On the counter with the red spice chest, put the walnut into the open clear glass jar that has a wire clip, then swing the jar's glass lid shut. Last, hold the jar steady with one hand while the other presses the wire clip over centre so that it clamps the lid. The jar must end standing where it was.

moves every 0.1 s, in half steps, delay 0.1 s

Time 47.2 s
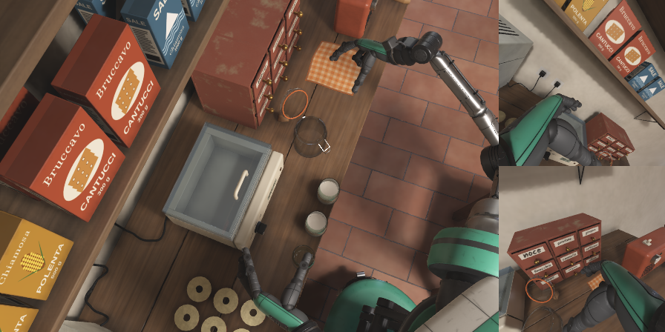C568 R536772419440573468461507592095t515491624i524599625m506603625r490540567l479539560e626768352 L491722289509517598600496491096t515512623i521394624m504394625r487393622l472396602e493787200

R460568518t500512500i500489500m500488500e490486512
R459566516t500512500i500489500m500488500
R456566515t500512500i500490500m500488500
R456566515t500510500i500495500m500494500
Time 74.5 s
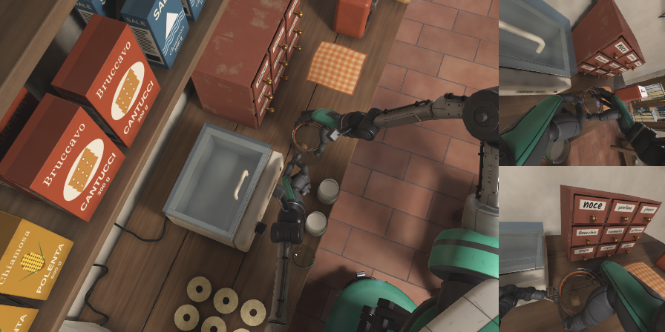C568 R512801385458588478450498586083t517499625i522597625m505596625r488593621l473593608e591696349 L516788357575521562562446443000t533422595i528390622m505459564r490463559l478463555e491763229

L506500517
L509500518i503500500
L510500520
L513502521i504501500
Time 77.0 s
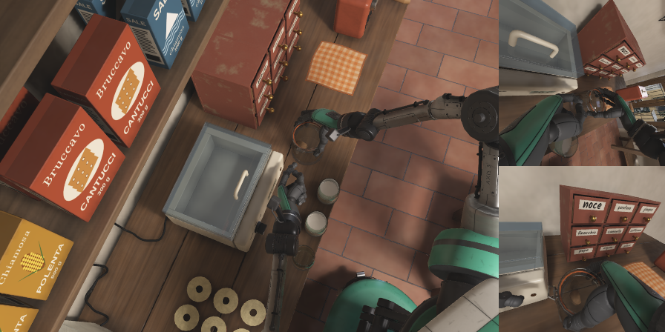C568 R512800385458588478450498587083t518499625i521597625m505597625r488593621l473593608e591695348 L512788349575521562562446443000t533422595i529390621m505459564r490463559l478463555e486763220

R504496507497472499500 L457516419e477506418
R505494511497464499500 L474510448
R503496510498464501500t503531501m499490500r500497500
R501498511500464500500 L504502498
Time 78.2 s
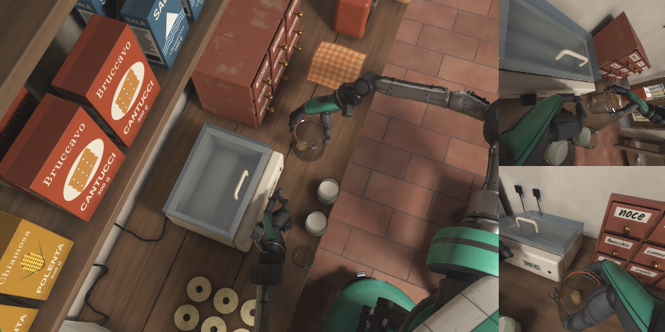C568 R513800388483588456406499535083t517499625i520597625m504597625r487593622l473593608e616740362 L504791334575521562562446444000t533422595i529390621m505459564r490463559l478463555e482764204

R501496506500466500500
R501496506503466501500r501499500
R501496506501466502500
R501498506500470500500
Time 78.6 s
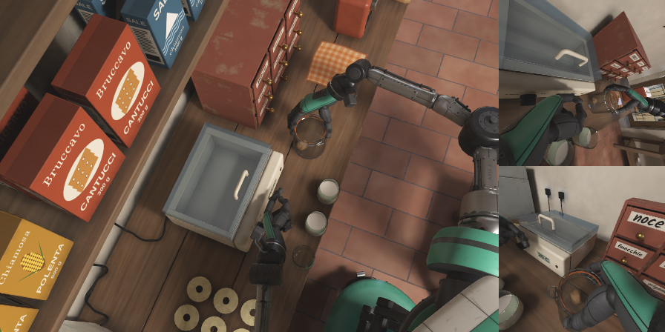C568 R514800390494588454401499511083t518499625i520597625m504597625r487592622l473593608e608754363 L504791334575521562562446444000t533422595i529390621m505459564r490463559l478463555e482764204

R502504504500474500500t501523502i500485503m500492500r500498500l500501500
R501502502500484500500t500508501i500495501m500497500r500499500
Rt501500500i500499500m500501500r500501500
Rt500500501i500499500r500502500l500501500
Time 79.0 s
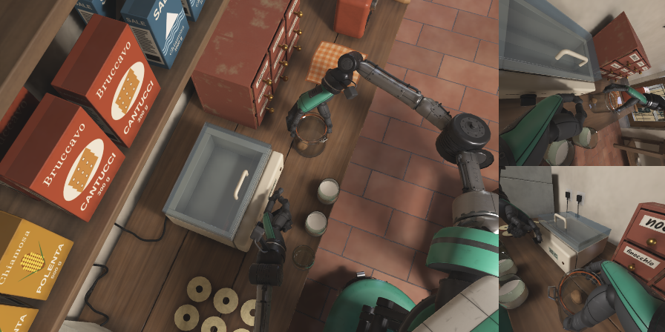C568 R514800391502588453400498492085t517498625i520599625m505597625r487592622l473594607e599761363 L503791334575521562562446444000t533422595i529390621m505459564r490463559l478463555e482764204

Rt500500501i500501500m500502500r500502500l500502499
Rt500501501i500501501m500502500r500503500l500502499
Rt500501500i500501501m500506500r500508500l500506497
Rt499493497i500507498m499512498r500516498l500512494
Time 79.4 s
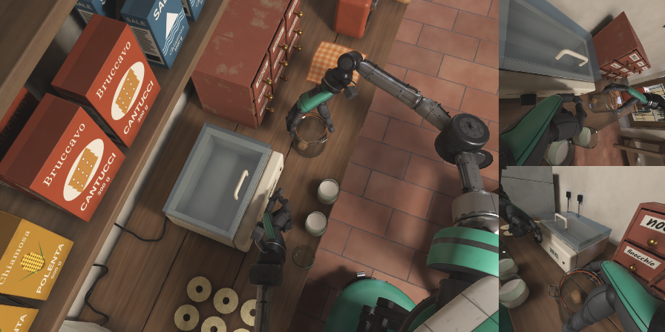C568 R514800391502588453400498492096t517491624i520604624m505600625r487595622l473594607e599761363 L504791334575521562562446443000t533422595i529390621m505459564r490463559l478463555e482764204

Rt498486492i501511495m499515495r501517495l500516491
Rt498485491i501511494m500510495r501512495
Rt499494496i501505497m500504497
Rt502500500i500499500r500502499l499504497
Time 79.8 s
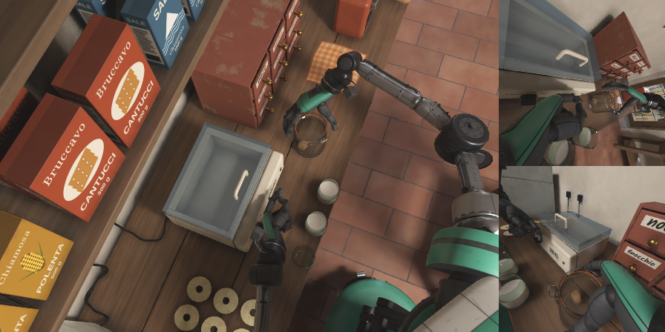C568 R514800391503588453400499492096t515478618i521616619m504615621r488614617l473609599e599761363 L503791333575521562562446443000t533422595i529390621m505459564r490463559l478463555e482765204

Rt501502502
Rt499501501
Rt501500500
Rt499500500
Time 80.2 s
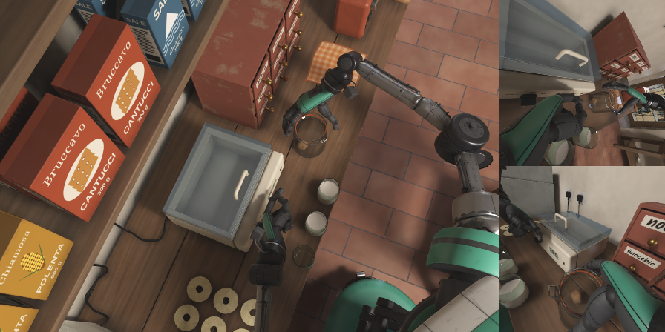C568 R514800391502588453400498492096t516479618i521615619m504615620r488616616l472611597e599761363 L503791334575521562562446443000t533422595i529390621m505459564r490463559l478463555e482765204

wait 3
L502498499
L503496496
L504496494
L503498496
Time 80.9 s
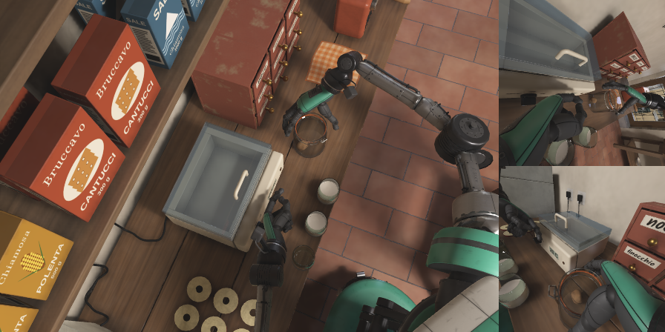C568 R514800391502588453400498492096t515479618i521615619m504615620r488616616l472611597e599761363 L504790333575521562562446443000t533422595i529390621m505459564r490463559l478463555e482764204

hold
hold
R500480504t500497498i500503497m500504497r500504497l500504496
R500456509t498496497
R501436511t497497498i500503498m500503498r500503498
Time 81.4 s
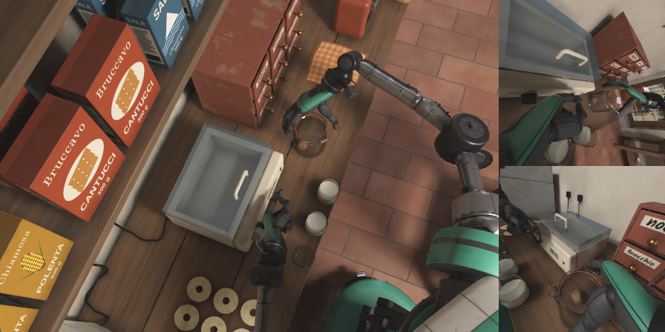C568 R514799391503588453400499492096t515478618i521615618m504616620r488617616l472612597e599761363 L504790333575521562562446443000t533422595i529390621m505459564r490463559l478463555e481764204

R504428507t500499499l499503497
R509418500
R516410492t502500500
R523404484
